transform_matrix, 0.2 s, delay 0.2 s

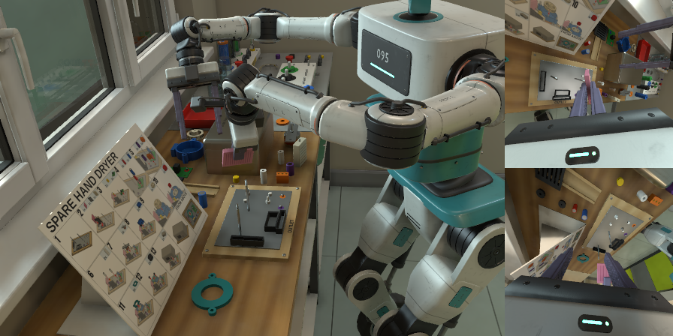R 527 -199 214, 8 54 -84, -98 21 5, 78. L 475 -51 219, -4 -57 -82, -11 -81 57, 9. Base. Camera 712 955 764, -22 -84 -50, -95 30 -8
right matrix: -0.200 -0.977 0.075 0.527 -0.812 0.208 0.545 -0.199 -0.548 0.048 -0.835 0.214; gripper: 0.078
left matrix: 0.993 -0.105 -0.045 0.475 -0.112 -0.813 -0.571 -0.051 0.024 0.572 -0.820 0.219; gripper: 0.009
base: 0.000 0.000 0.000

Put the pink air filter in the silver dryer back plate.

right matrix: -0.417 -0.901 0.119 0.587 -0.843 0.433 0.320 -0.279 -0.340 0.033 -0.940 0.173
left matrix: 0.944 -0.327 -0.049 0.485 -0.328 -0.912 -0.247 -0.008 0.036 0.249 -0.968 0.193; gripper: 0.000
